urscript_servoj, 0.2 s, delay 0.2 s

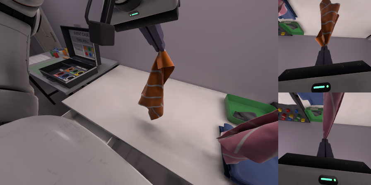R joints 126 50 -67 130 -98 104 -103, 430 -191 1325, 85 -1 -53, 2 100 0, 2. L joints 133 49 -79 129 -90 96 -87, 427 171 1287, 77 -2 -64, -15 97 -20, 3. Torso joints 397. Base. Head 35 42. Camera 140 48 1373, 61 43 -67, 57 -82 0
servoj([2.1970, 0.8742, -1.1746, 2.2643, -1.7030, 1.8100, -1.8051]) # right
rq_move(251) # right
servoj([2.3136, 0.8606, -1.3805, 2.2449, -1.5783, 1.6792, -1.5154]) # left
rq_move(249) # left
set_torso([0.397])
set_base([0.000, 0.000, 0.0000])
set_head([0.6089, 0.7327])

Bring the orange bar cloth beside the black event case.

servoj([2.1974, 0.8830, -1.1701, 2.2693, -1.6999, 1.8090, -1.8087]) # right
rq_move(245) # right
servoj([2.3152, 0.8549, -1.3808, 2.2459, -1.5782, 1.6820, -1.5087]) # left
rq_move(246) # left
set_base([0.033, 0.002, 0.0950])
